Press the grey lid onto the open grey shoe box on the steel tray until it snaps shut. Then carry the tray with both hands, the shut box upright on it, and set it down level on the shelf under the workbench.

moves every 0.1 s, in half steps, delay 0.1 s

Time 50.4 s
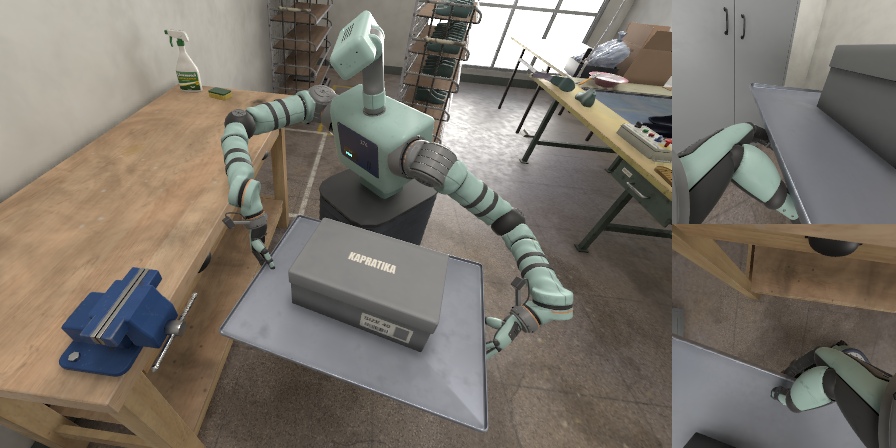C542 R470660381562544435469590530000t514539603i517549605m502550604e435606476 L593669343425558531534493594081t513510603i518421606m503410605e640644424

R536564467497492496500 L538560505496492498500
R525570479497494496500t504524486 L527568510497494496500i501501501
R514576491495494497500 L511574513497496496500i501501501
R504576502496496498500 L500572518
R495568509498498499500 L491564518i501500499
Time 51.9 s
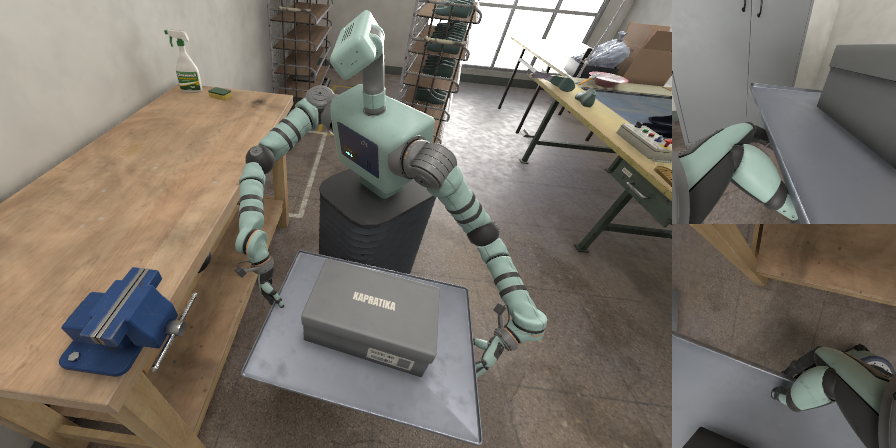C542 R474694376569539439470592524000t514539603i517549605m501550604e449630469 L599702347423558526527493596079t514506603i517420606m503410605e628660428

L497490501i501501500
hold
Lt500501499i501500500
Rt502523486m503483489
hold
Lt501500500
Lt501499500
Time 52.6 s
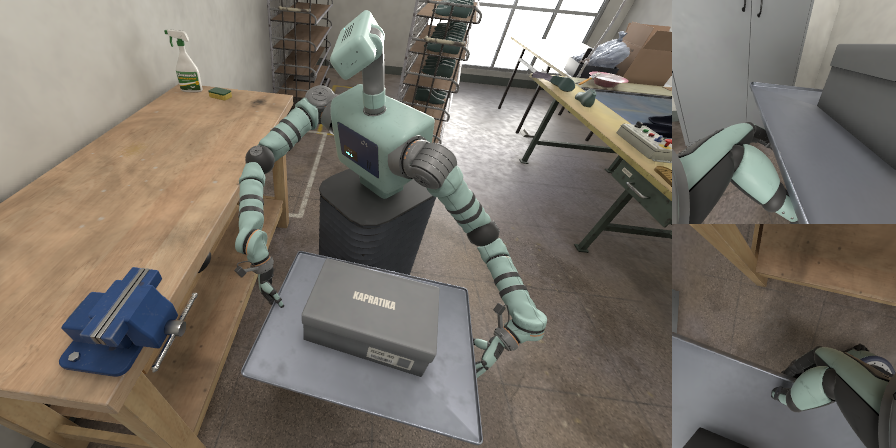C542 R474694376569539439470592524000t514539603i517549605m503550604e449630469 L599702347423558526527493596078t513506603i517421606m503410605e628660428

Rt502523487m501482488
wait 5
Rt501522488i499478489
hold
Li502500500
Lt502501500
hold
hold
Li501501500
Li501501501
hold
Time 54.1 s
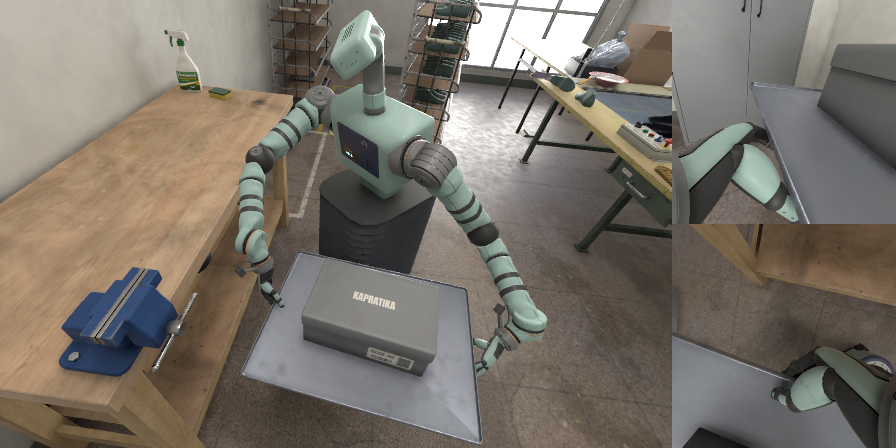C542 R474694376569539439470592525000t514539603i518549605m504550604e449630469 L599702347423558526527493596077t514505603i518421606m503410605e628660428

hold
Re507512499 Li501499499
R508490502e513532505 Lt501500500
R508492502e520544506 Li501497499
Re524544506 Li501498500
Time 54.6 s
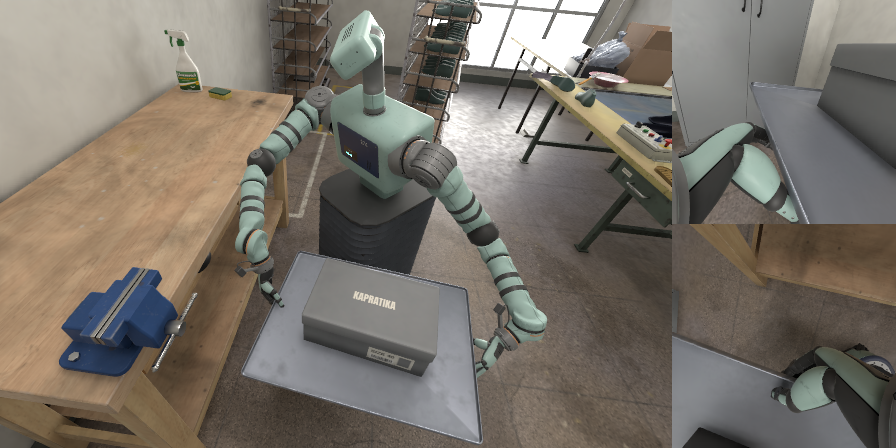C542 R474693376569539439470592525000t514539603i518549605m504550604e450633470 L599702347423558526527493596077t514505603i518421606m503410605e628660428

Re529544504 Lt502500500i501498500
Re535540503 Li501500500
R506492501e539538498
Re540534497
Re532522495
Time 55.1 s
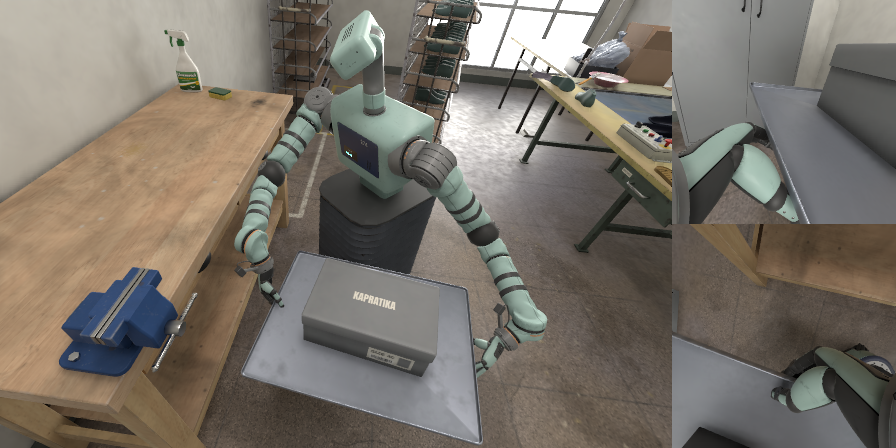C542 R474693376569539439470592525000t514539603i518549605m504550604e457645472 L599702347423558526527493596078t514505603i517419606m503410605e628660428

Li501501500
hold
Lt502501500i501502500
Li501502501
Li501502501
R505496503 L497492501t502500500i501502501
R505508503e488504493 L499504502i501500500e506502494
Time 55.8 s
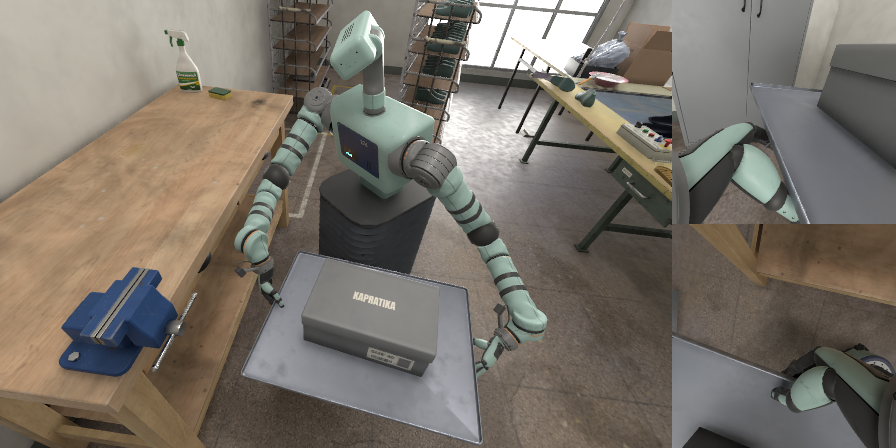C542 R474694376569539439470592525000t514539603i518549605m504549604e460649472 L599702347423558526527493596078t514506603i517421606m503410605e628660428

R506522501e472518494 L499518502499502497500t502500500e508512493
R504536500501500498500e463534494 L497532501i501498499e506526494
R504544500e463542494 L496540500497502496500e501534494
R504546502e465544493 L497540501497500496500i501499500e498536495
R505536503e468542492 L499534502e498534495
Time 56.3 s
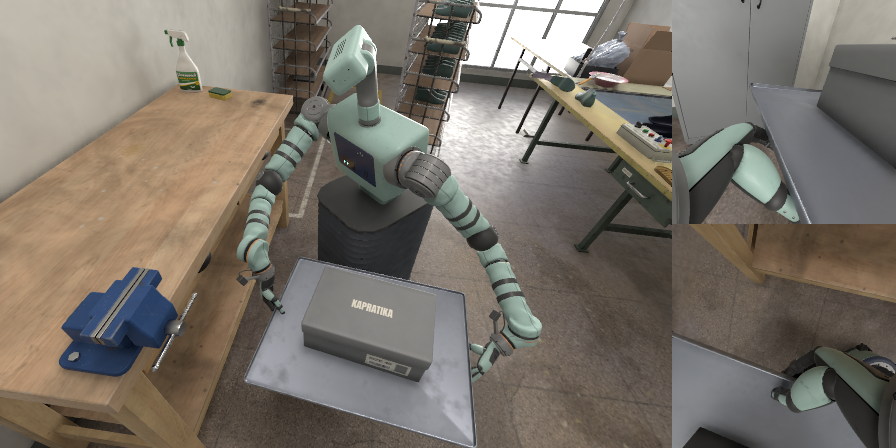C542 R474704376569539439471592526000t514539603i518549605m504549603e453656472 L599712347424559527527492596078t515506603i517420606m503410605e629665427

R507528504e469540490 L499528502e498534495
R506526501e469540490 L497528501e497534494
R497496501 L496496503501500498500e498500495
R500504504500500500500 L501512507
Rt500523487m501482488
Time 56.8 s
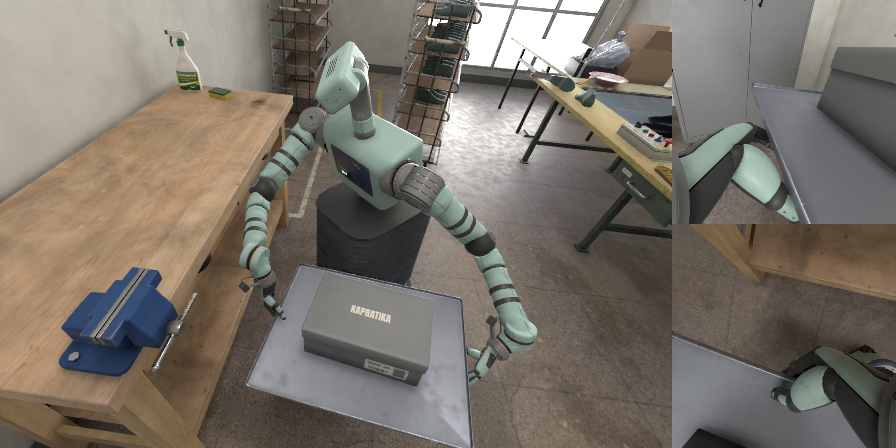C542 R474711377569538439471592525000t514538603i518549605m504549603e448663472 L599718347423558526526491596078t515506603i517420606m503410605e629670427

hold
R499492502 L497490501
hold
Li502500500
hold
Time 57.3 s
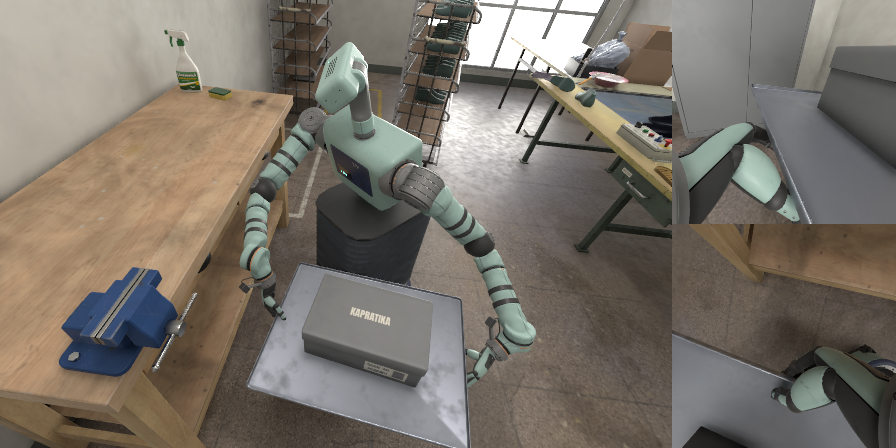C542 R474711377569539439471592526000t514539603i518549605m502549603e448663472 L599719348423558527526490596078t515506603i517420606m503410605e628671427

hold
hold
hold
hold
Li501500500
hold
hold
hold
Lt501500500
Li500499500
hold
hold
Li501500500
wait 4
Rt500523487i499478488
hold
hold
hold
Lt501500500i502500500
hold
Lt501500500
Lt500499500
Lt500499500
Lt501500500
Lt501500500i501500500
hold
hold
Re510502494
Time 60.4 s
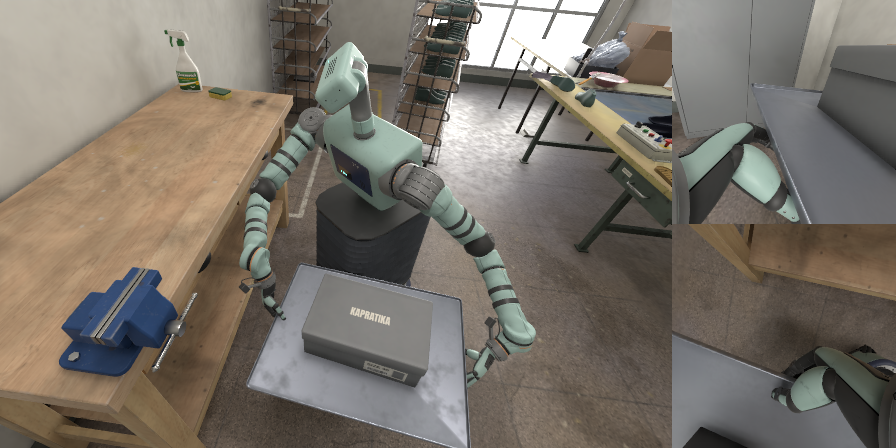C542 R474711377569539439471592525000t513539603i517549604m502549603e448663472 L599719348423558527526490596078t515505603i518419606m503410605e628671427

R502492501e522516496
Re531526496
Re536526497
Re536522497
hold
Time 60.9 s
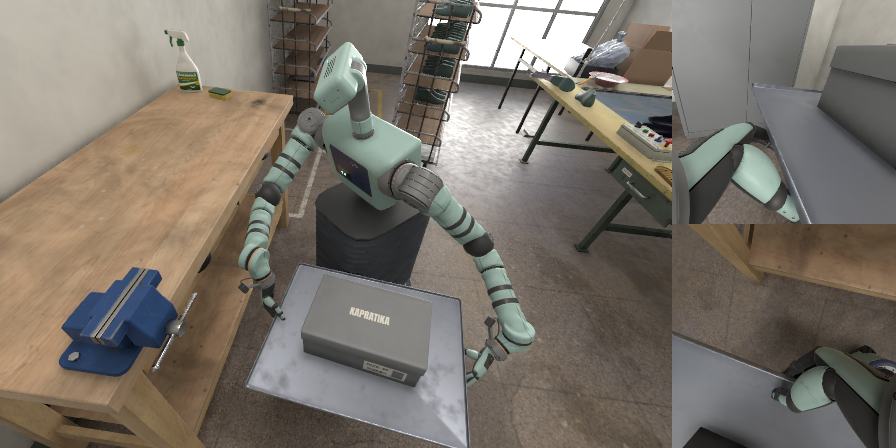C542 R474711377569539439471592525000t513538603i517549604m502549603e453669473 L599719348423558527526490596078t515505603i518419606m503410605e628671427

R503492504t500523487i499477487 Li500501500
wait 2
Li501501500
Li501500500
R504488502
Re497510494 L499488502e503504499
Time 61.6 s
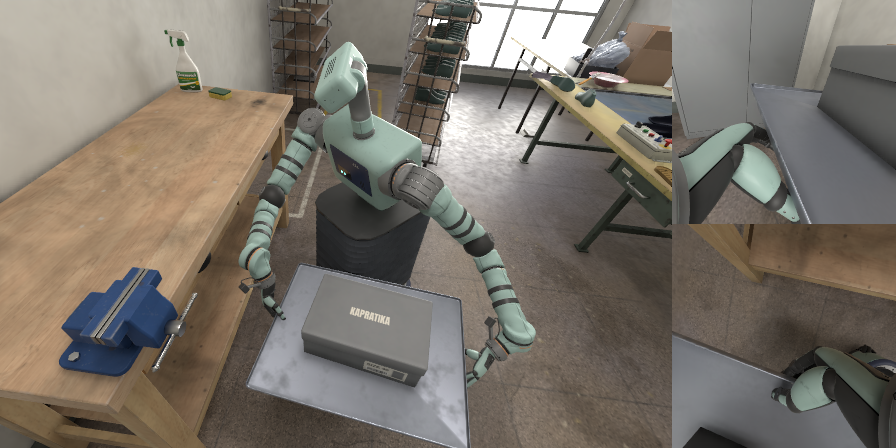C542 R474712377569539439471592526000t513538603i518549604m502549603e455670473 L599719348423558527526490596077t515505603i517421606m503410605e628671427

Re489524494 Le506508501
R502490501e479532493 L498488499e506512501
Re473534490 Le506514501
Re472538489 Le507516504
Re471540487 Le505516503
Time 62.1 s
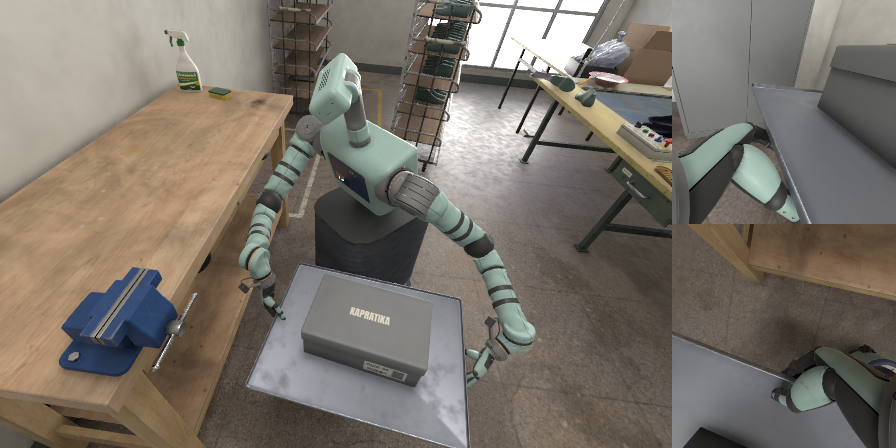C542 R474711377569539439471592526000t513538603i518549604m502549603e451678472 L599719347424559527526490596077t514505603i517421606m503410605e630673428

Re472540485 Le505516503
R504488502e471538482 L499490502i502500500e504514502
Re474534481 L501492503t502501500e502512501
Re480528482 Li502501500e500512500
R504490502e485520485 L499492502e501510498
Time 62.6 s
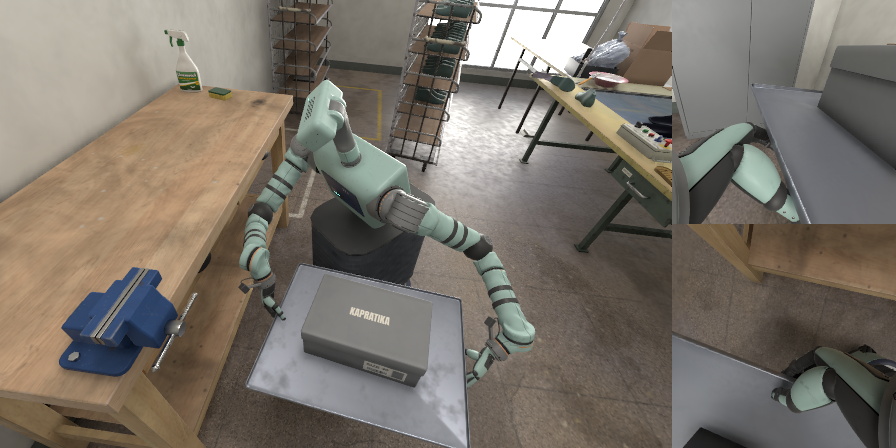C542 R474712377569539439471592526000t513538603i518549604m502549603e443690470 L599718347423559527526490596077t515505603i518421606m503410605e631677429

Re489514487 Le499506497
hold
hold
L500494504
Li500500501
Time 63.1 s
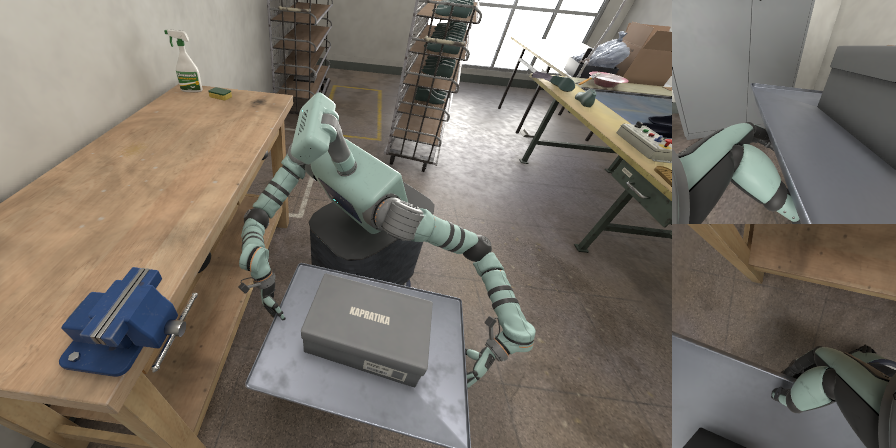C542 R474711377569539439471592525000t513538603i518549604m502549603e440694468 L599718347423558527526491596077t515506603i518422606m503410605e631679429

L499496502i500501501
hold
Li501501500
Li501500500
Li501499499
Li501498499
R500498500 L495500497
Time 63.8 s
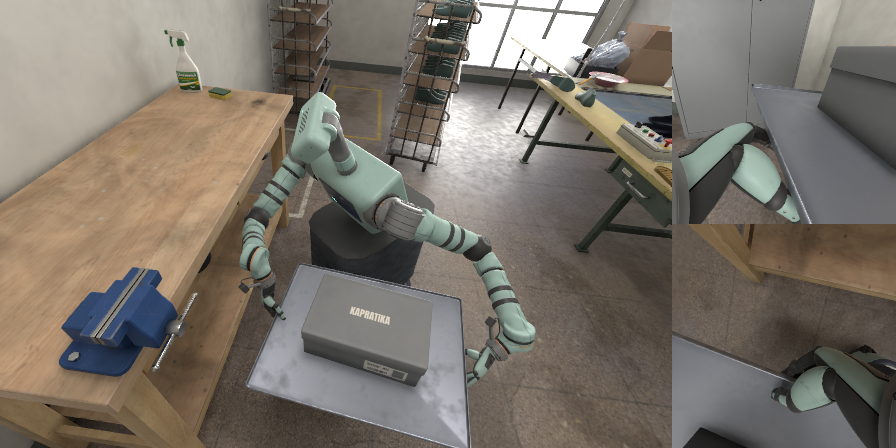C542 R474711377569539439471592525000t513538603i518549604m502549603e440694468 L599718347423558527526491596077t515506603i517422607m503410605e631679429

R497504496498500499500e498496495 L491506491496502498500i501498500
R493514487e497494494 L485516478496504498500
R486524479496502498500e500492491 L475528466496504498500
R481534472497504496500e501488489 L467538455495504497500i501501500
R478540470497504496500e501484485 L462544448495506497500
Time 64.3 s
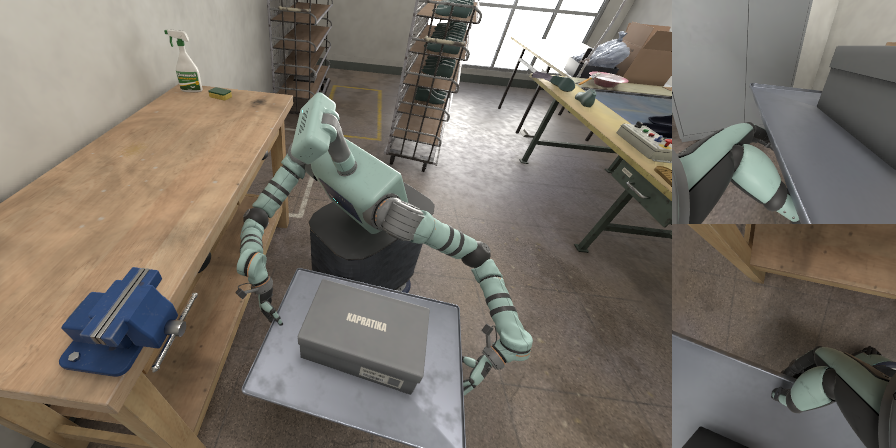C542 R471716374569537438472593525000t513538603i518549604m502549603e440693467 L596723342423558528528492596078t515506603i517420606m503410605e629683424

R474540477496506498500e499486488 L454546450496508495500
R468540487498508499500e494488494 L445546455496510495500i502500500
R463540496498508499500e492492498 L440542459496510495500
R461538502497510501500 L437542462496510495500
R460536511499512502500 L432542466497512496500
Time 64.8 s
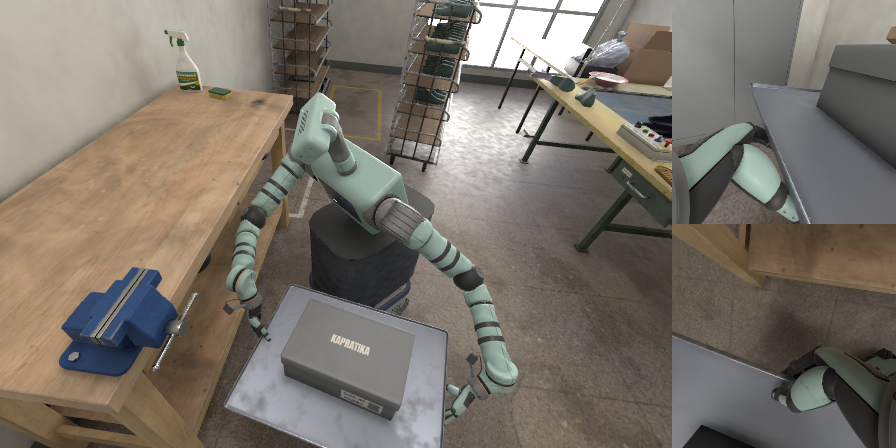C542 R462730368565535433475594525000t513538603i518549604m502549603e437690467 L584737329425559532535494594078t515506603i517421606m503410605e621693407

R459538517502512501500 L430540469496512495500i502501501
R459538526502512501500 L426538476497512494500
R458534532500512500500 L424536482497514494500i501502501
R458532536500514500500 L422536485496514495500i501502500
R459532539502514501500 L422536488496514495500i501501500
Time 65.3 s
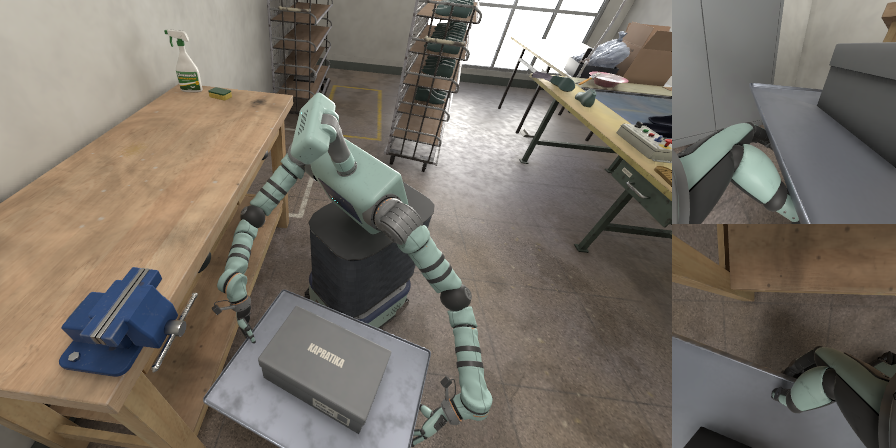C542 R448742374557536426478593528000t513538603i518549604m502549603e435695474 L565750321430560540545493589078t515506603i518421607m503410605e608700394

R459532544502514501500 L420534493496514495500
R458532548502514501500 L420532498496514495500
R459530555502514501500 L418532504494516494500i501499500
R462528559502514501500 L418530508494516494500
R461526561504514502500e499520549 L418530513496514495500i502499500
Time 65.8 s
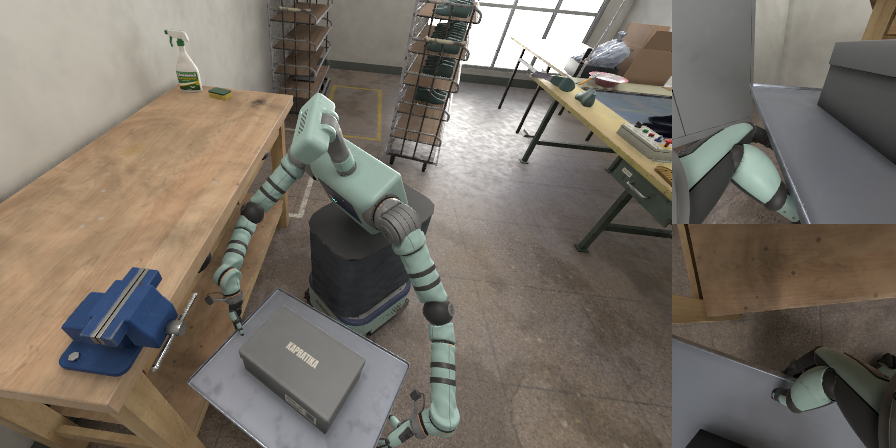C542 R435753387545538419481592533000t513538603i518549604m502549603e432700487 L544761320436561547556494583078t515506603i517421606m503410605e594706385

R460526562504514502500e501518548 L418530517496514495500i502499500
R463526564502514501500 L419528520494514494500
R465524565502514501500 L420526523494514494500
R464524567504514502500 L421524528493514496500i501499499
R466522568504514502500 L424524532493514496500
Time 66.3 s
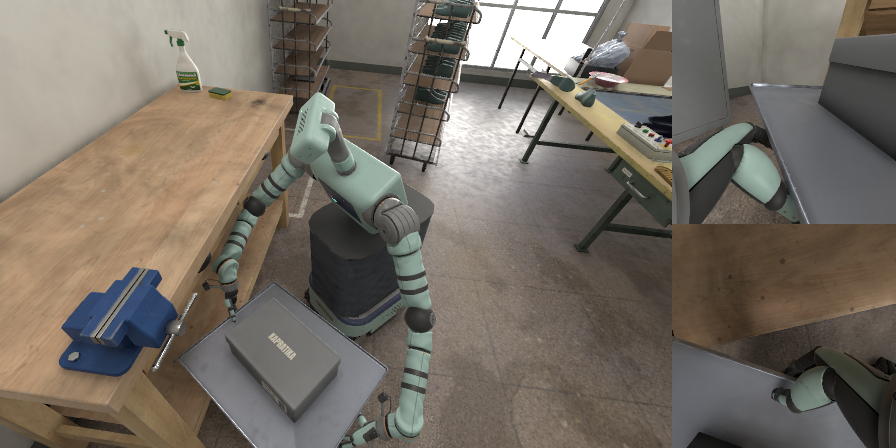C542 R423762404533541415484591538000t513538603i518549604m502549603e431705503 L523771324444564553565494575079t515506603i518420606m503410605e579710381

R468522569504514502500 L425524535493514496500
R468522572504514500500 L426524537493512496500t501500500i501501501
R468522572504512500500 L429524539494512494500i501502501
R468520572506512501500 L432522543494512494500
R470520573505512503500 L433522546493510496500i502501500
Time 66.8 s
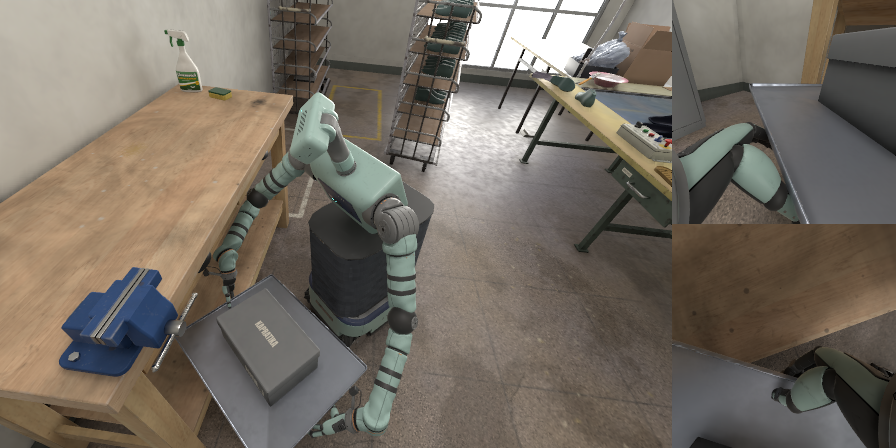C542 R412771424522544413489590543000t513538603i518549604m502549603e431706518 L504780333452566557573494568078t516506603i517420606m503410605e567714381

R472522573505510503500e511504540 L437522550492510498500i502499500
R472520573506510501500 L439522554493510496500i502499500
R475520573506510501500 L441522555493510496500
R475522573506510501500 L447522558492510498500
R475522573506510501500 L448522559492508498500t500499500i502500500
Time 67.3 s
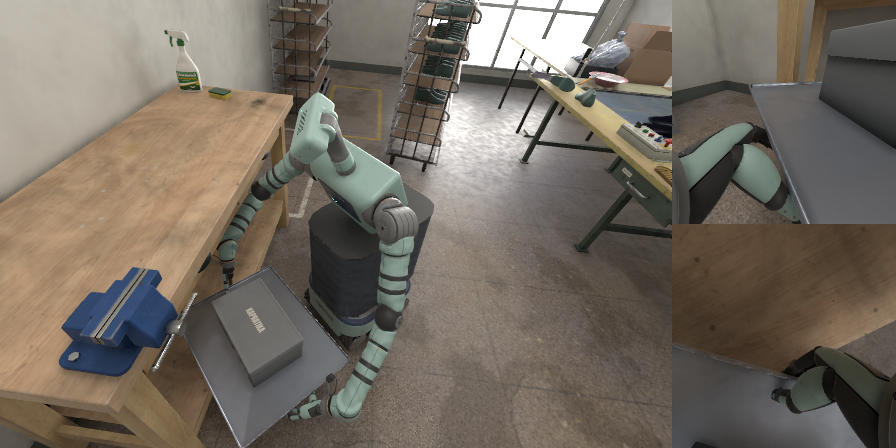C542 R404778445512548413493588548000t513538603i518549604m502549603e433706532 L487788346459570559579494562078t516506603i517420606m503410605e557717386

R475522573508508502500 L453524563491506495500t498502501
R476524574511506501500 L459524569491506495500t497503501
R478524575511506501500 L466526572490504497500t497504500
R478524575510506503500 L471528575490504497500t498503500
R479528573510504503500 L477528576490502497500
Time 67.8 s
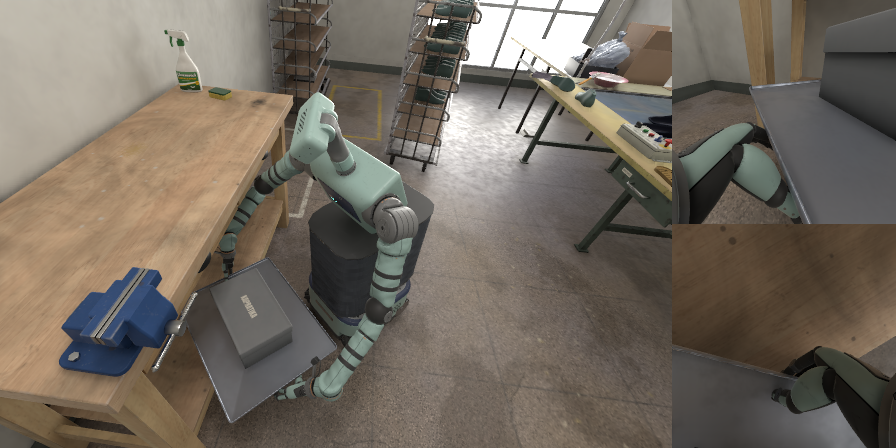C542 R397787466507553415496585553000t512538603i518549604m502549603e435704540 L476797363464574557581495559081t514509604i517420606m503410605e552721395

R481528569511502501500 L484528580490500497500
R485526562512500502500 L493526576490500497500
R489520551512500502500 L500522568490500497500
R494514533 L500514550492500498500
R497506519 L501506532494500499500
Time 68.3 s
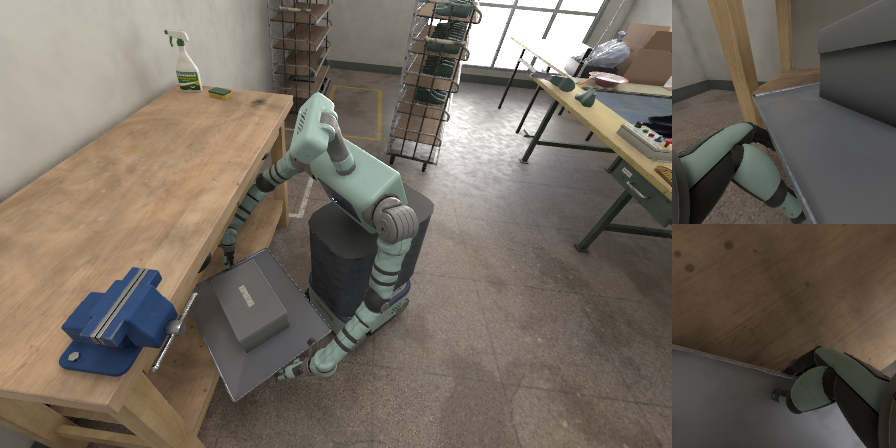C542 R392796485505558419496581558000t512538603i518550604m502549603e436704543 L473806382466578552580495560081t513511603i517420606m503410605e552725408

R499500506505500503500i498475487m502483490 L499500520
L499496511
Li503500500
hold
hold
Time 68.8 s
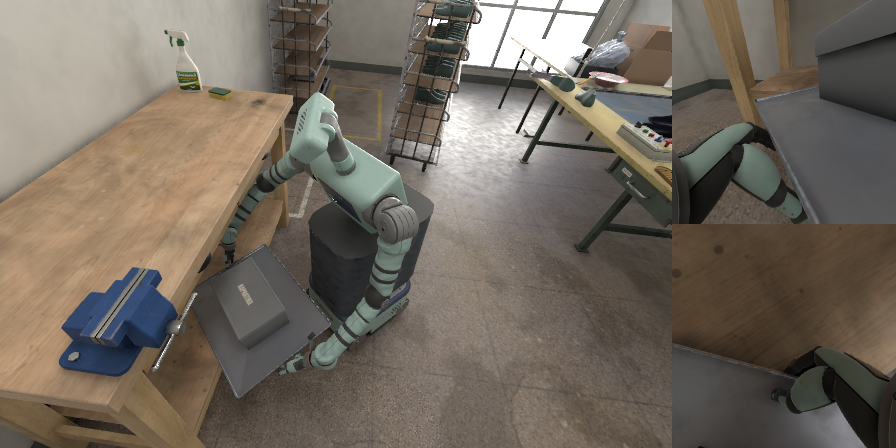C542 R391798488505559420496581559000t513538603i518550604m503548603e437704543 L474808386466579550579495561081t513511603i517420606m503410605e553726411

hold
Li503501500
hold
Re501506489 Li504501501
Re510512490 Li504502501
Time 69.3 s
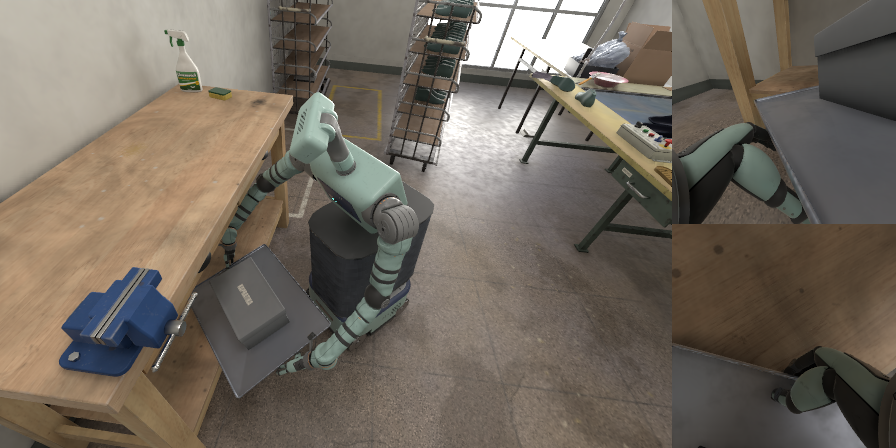C542 R391798488505559420496581559000t513538603i518550604m503548603e437704543 L474808386466579551579495561081t513511603i517421606m503410605e553726411

Re516518488
Re518520487 Li503500500
Rt500525486i498474486m501484490
Li503498499
Li503498499
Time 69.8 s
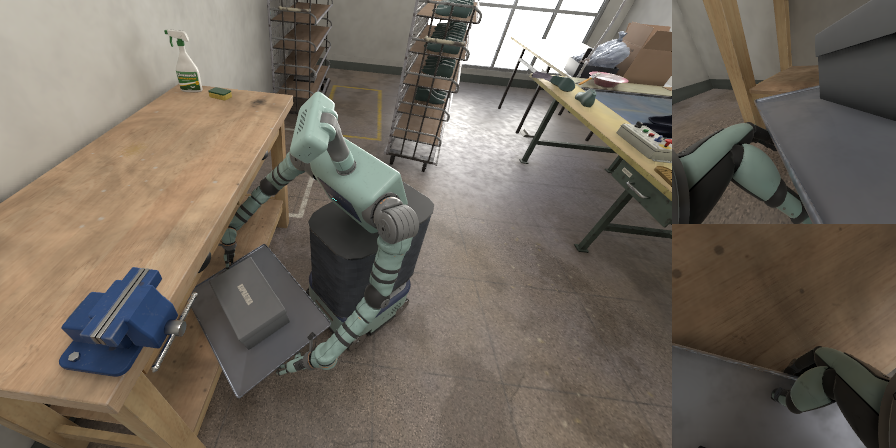C542 R391797488505559420496581559000t513538603i518550604m503548603e441707542 L474808386466579551579495561081t513511603i518421607m503410605e553725410

hold
hold
hold
Li502501501
hold
Li502502501
hold
hold
hold
hold
hold
Li503500500
hold
Li503499500
hold
hold
Li503499500
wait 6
Li503499499
hold
Rt501525486i498474485m501485491
R502498496 L497496505i503499500
R502506496 L497504505i503500501
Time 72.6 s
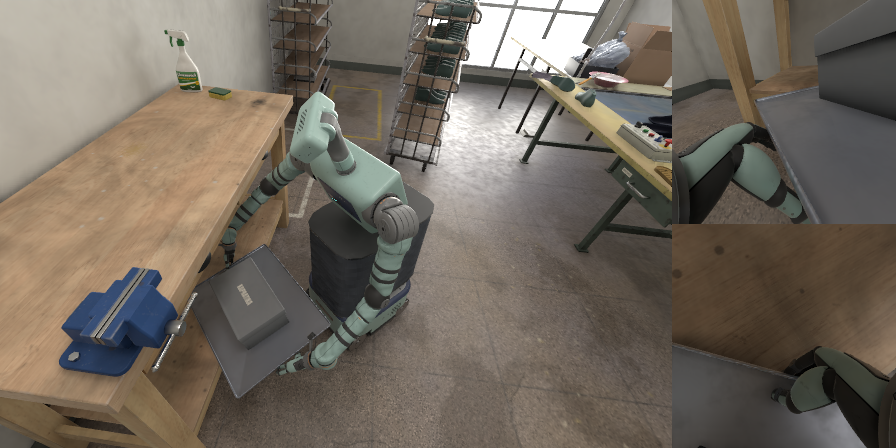C542 R391797488505559420496581559000t513538603i518550604m503548603e441707542 L474808386466579551579495561081t513511603i517419605m503410605e553725410

R503512495 L498512504i502502501
R503518495 L498518504
R503518495 L496518503i502503500
R503516495 L496514503
R501508498506502501500 L497508505493504501500i503502501
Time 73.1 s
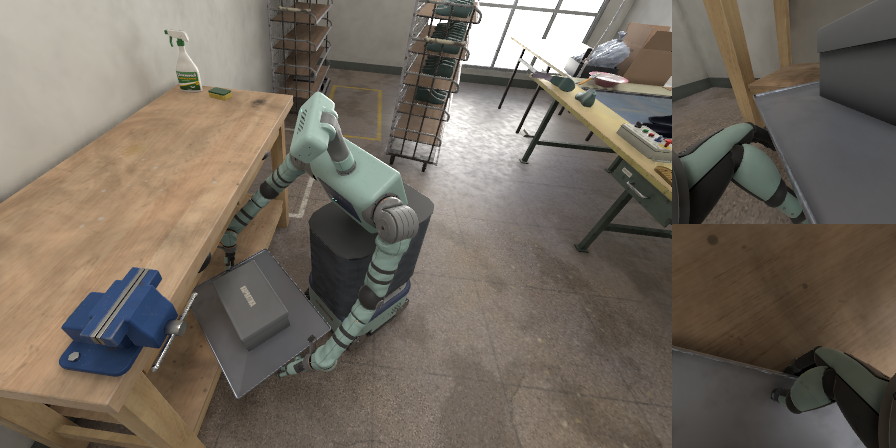C542 R391803488506559419496581559000t513537603i519550604m505549603e441710537 L474813386466579551579495561081t513511603i517420606m503410605e546724408

R498502504506504501500 L501504507490506502500i503502501
R494496511505506503500 L504502509486508501500i503503501
R491496518505508503500 L508504511479510500500i503500500
R490498519506510501500 L508506511477510501500
R491498520504512500500 L505506512477512501500i504497500
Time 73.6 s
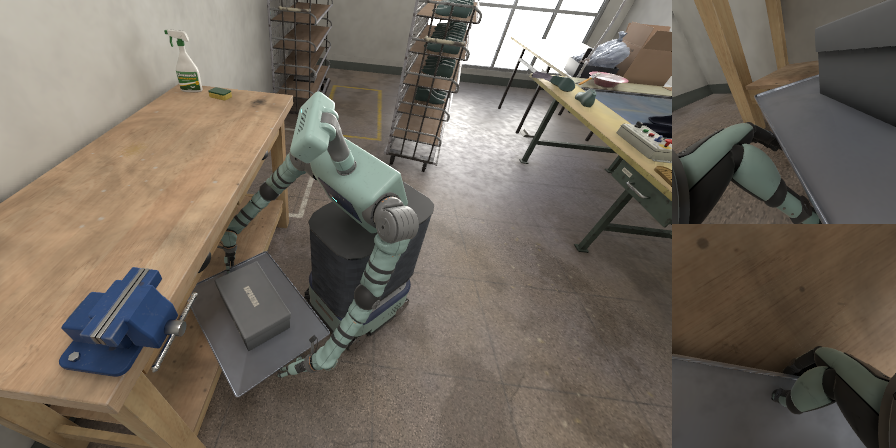C542 R389804491502559419498581559000t512537603i519549604m505549604e441710536 L475817387467583545581501558081t513511603i517423607m503410605e544724408

R493498517504510500500t505525487 L511502506481510501500
R495498513 L523496494487506502500i504497499
R498500508505504503500t508527486i498478487 L529494488i502498499
Rt509529485 L524494488497502501500i499493498
R497500505 L517494493i498491498
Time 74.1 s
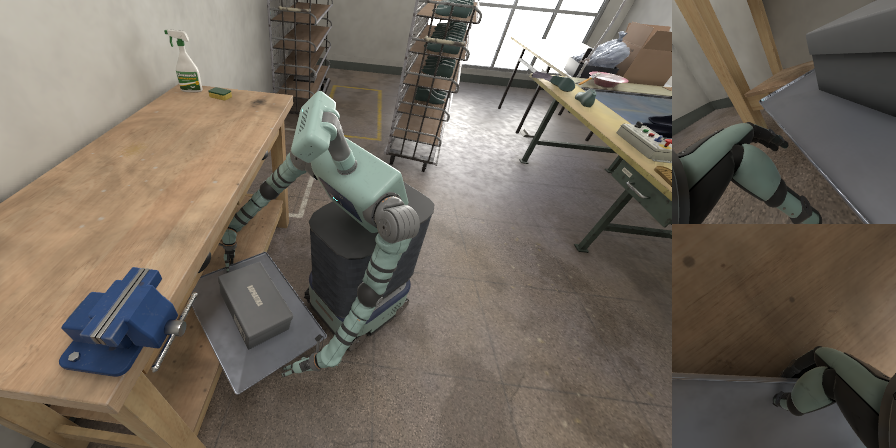C542 R387804494497559420502580559000t508535604i518546603m505548604e441710536 L480818386468588535584509553081t513511603i520420606m503410605e547725411

Rt510529484
Li498496499
Rt512530484i499479488 L501496498
hold
hold
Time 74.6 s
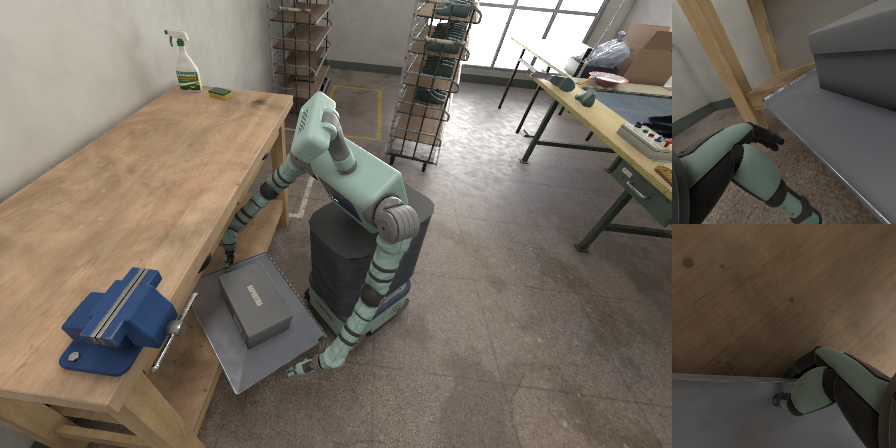C542 R387804494497560420502580560000t508535603i517546603m505548604e441710536 L482818385468588535585510552081t513511603i518411604m503410605e549725411

hold
hold
Rt513531483
L498494499
hold
hold
Rt514531483
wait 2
Rt515531482m500485489
hold
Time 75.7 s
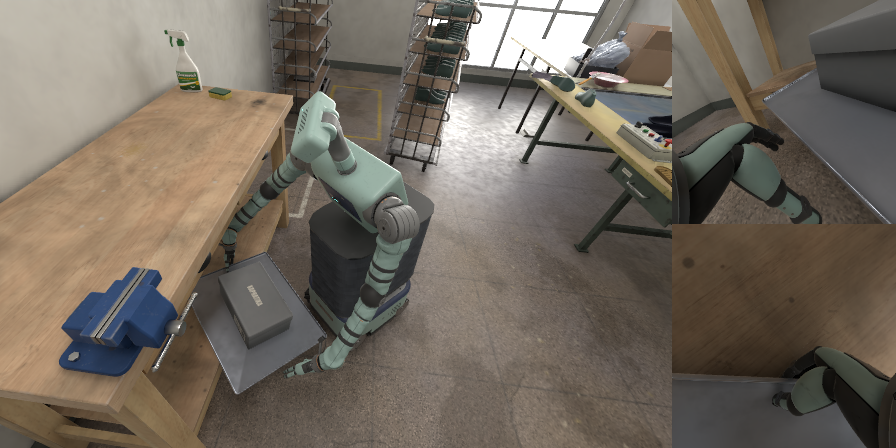C542 R387804494497560420502580560000t509534604i517546603m505548604e441710537 L482818385468588535585510552081t513511603i518411604m503410605e549725411

hold
hold
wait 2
Rt516532481i499480488m502485490
hold
hold
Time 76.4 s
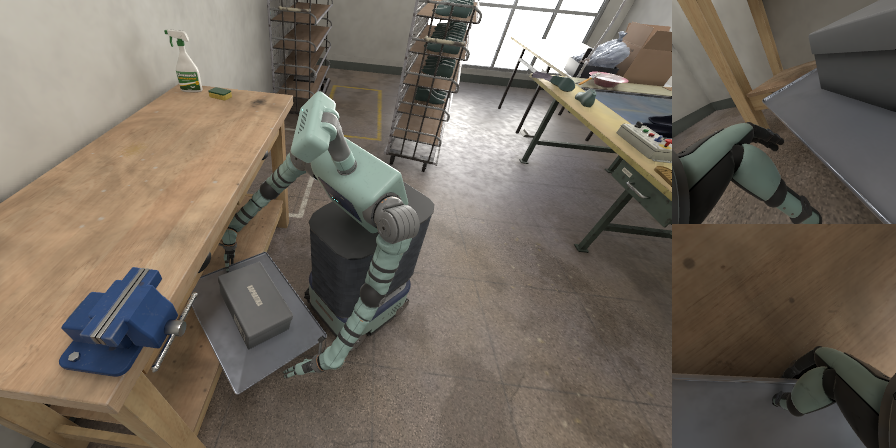C542 R387804494497560420501580560000t509534604i517546603m503548604e441710537 L482818385468588535585510552081t513511603i518411604m503410605e549725411

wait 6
Rt516532480i499480489m500484489
hold
hold
Rt516533480m501485490
hold
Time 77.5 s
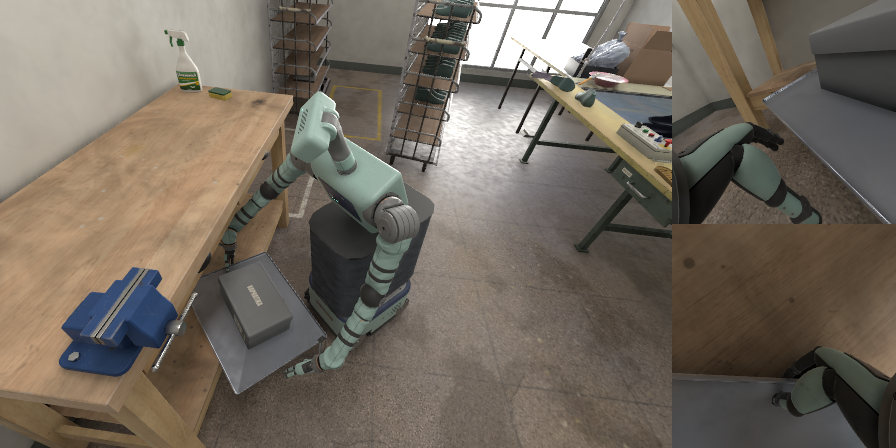C542 R387804494497560420501580560000t509534603i517546603m502548604e441710537 L482818385468588535585510552081t513511603i518411604m503410605e549725411

hold
hold
Rt517533480i500481489m499484489
hold
hold
hold
hold
hold
Rt517534479m500485490
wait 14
L517498507499514497500t500493501i500505501m500503500
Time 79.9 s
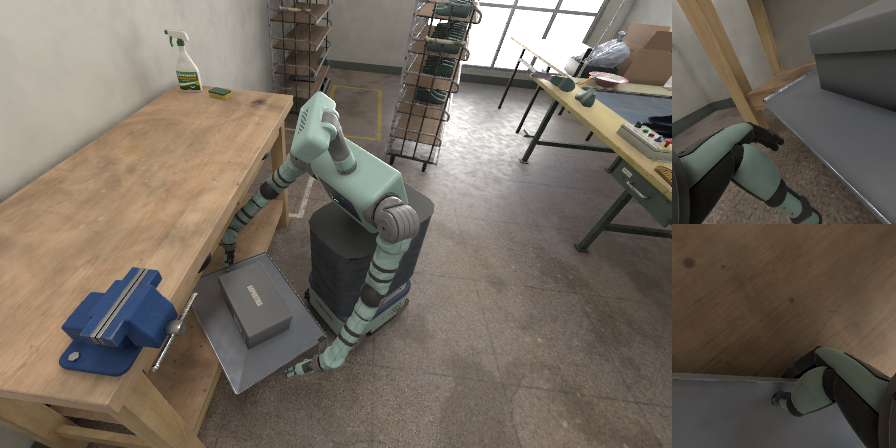C542 R387804494497560420501580560000t510534604i517546603m504548604e441710537 L482818385468588535585510552081t513511603i518411604m503410605e549725411

L534498513498528492500t500491501i500509501m500506500
Rt517534478i500481490m500486491 L546496520495538488500t500491501
L554494522496544486500t500494500i500506500m500506500
L557496526498548487500t500494500i500506500m500506500
Rm499485490 L557500528499548488500t500494500i500506500m500505500
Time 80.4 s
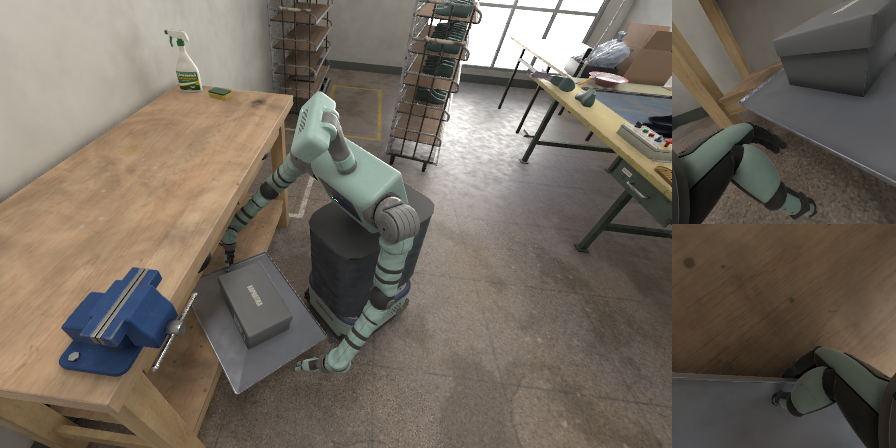C542 R387804494497560420501580560000t510535603i517546603m505548604e441710537 L494818389489592538597503523069t513500604i518421605m503417605e557725409

L555500529499548488500t500494500i500506500m500505500
L554502531500550491500t500494500i500506500m500505500
L550504534501550494500t500494500i500506500m500505500
Ri500481490m500486491 L547506534502550496500t500495500i500506500m500505500
L546508536502550496500t500495500i500506500m500505500
